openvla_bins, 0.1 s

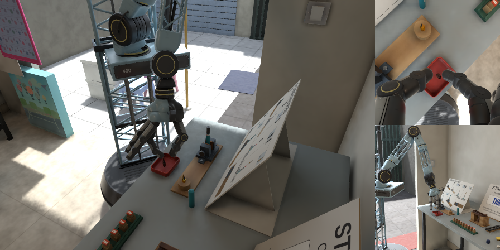R -69 86 866, 1 97 23, -97 7 -25, 16, tips 0 -21 175, 30 119 162, 0 19 178, -30 119 162. Camera 638, -2 -82 -57

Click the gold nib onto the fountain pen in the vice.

132 127 123 127 134 130 26 128 128 128 128 130 126 128 128 128 128 128 128
